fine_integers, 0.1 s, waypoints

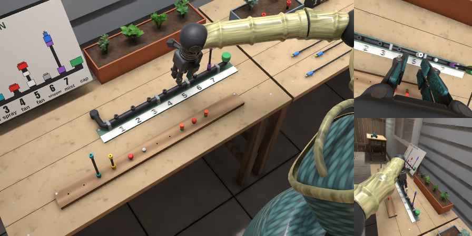R 778 -54 139, 26 3 -97, 13 -99 0, 32. Camera -13 351 1159, 51 -25 -82, -44 -90 0
77841,-5384,13871,-30934,-2010,-4104,3231

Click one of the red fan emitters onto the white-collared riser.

71127,-4822,11228,-30910,-1984,-4012,3231
